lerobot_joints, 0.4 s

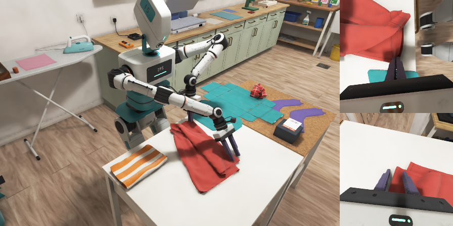R joints 92 -9 -124 49 -110 50 78, 712 16 169, 66 -5 -75, -3 -100 3, 45. L joints 120 23 -128 132 83 -51 16, 345 82 184, 18 -8 -98, -98 -1 -18, 3. Torso joints 323. Base. Camera 1058 -896 1099, -55 60 -59, 72 69 3
{"right_j1.pos": 92.0, "right_j2.pos": -8.8, "right_j3.pos": -124.2, "right_j4.pos": 48.7, "right_j5.pos": -109.5, "right_j6.pos": 49.7, "right_j7.pos": 77.7, "right_grip.pos": 35, "left_j1.pos": 120.1, "left_j2.pos": 23.0, "left_j3.pos": -127.9, "left_j4.pos": 131.7, "left_j5.pos": 82.5, "left_j6.pos": -51.4, "left_j7.pos": 15.7, "left_grip.pos": 2, "t1.pos": 322.7, "forward.pos": 0.0, "left.pos": 0.0, "turn_left.pos": 0.0}

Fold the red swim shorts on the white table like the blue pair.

{"right_j1.pos": 91.8, "right_j2.pos": -8.5, "right_j3.pos": -124.0, "right_j4.pos": 48.6, "right_j5.pos": -109.1, "right_j6.pos": 49.5, "right_j7.pos": 77.2, "right_grip.pos": 23, "left_j1.pos": 120.1, "left_j2.pos": 23.0, "left_j3.pos": -127.9, "left_j4.pos": 131.6, "left_j5.pos": 82.8, "left_j6.pos": -51.4, "left_j7.pos": 15.4, "left_grip.pos": 0, "t1.pos": 322.6, "forward.pos": 0.0, "left.pos": 0.0, "turn_left.pos": 0.0}
